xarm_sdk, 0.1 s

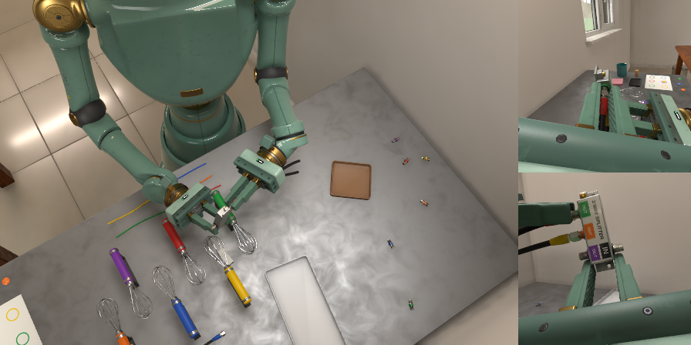R 529 14 231, 72 63 31, 60 -78 17, 25. L 506 55 296, 65 -76 -2, -73 -62 -30, 12. Base. Camera 896 43 1337, -40 7 -92, 19 98 0
right.set_servo_cartesian([529.3, 13.8, 231.3, 29.3, -69.1, -169.8])
right.set_gripper_position(193)
left.set_servo_cartesian([506.2, 54.7, 296.4, -93.8, -72.4, -135.5])
left.set_gripper_position(91)
base.move(0.0, 0.0, 0.0)

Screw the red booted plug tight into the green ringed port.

right.set_servo_cartesian([530.1, 14.0, 230.5, 30.0, -69.6, -170.7])
right.set_gripper_position(0)
left.set_servo_cartesian([503.4, 51.6, 295.3, -86.9, -44.2, -137.0])
left.set_gripper_position(59)
